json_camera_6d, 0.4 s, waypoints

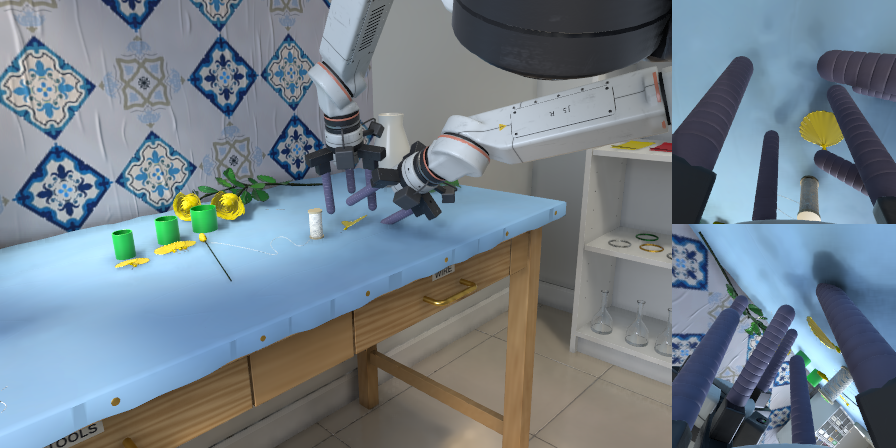R 68 -42 1008, -54 32 78, 56 83 5, 79. L 31 -46 1041, 12 82 56, 85 21 -49, 76. Camera 296, -5 -96 -29
{"right": {"position": [0.068, -0.042, 1.008], "rotation": [0.631, -0.458, 0.626, 0.556, 0.830, 0.047], "gripper": 0.079}, "left": {"position": [0.031, -0.046, 1.041], "rotation": [0.518, -0.533, 0.669, 0.848, 0.214, -0.485], "gripper": 0.076}}

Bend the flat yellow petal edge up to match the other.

{"right": {"position": [0.068, -0.045, 1.006], "rotation": [0.631, -0.459, 0.626, 0.556, 0.830, 0.047], "gripper": 0.079}, "left": {"position": [0.037, -0.043, 1.042], "rotation": [0.517, -0.533, 0.670, 0.848, 0.213, -0.485], "gripper": 0.076}}
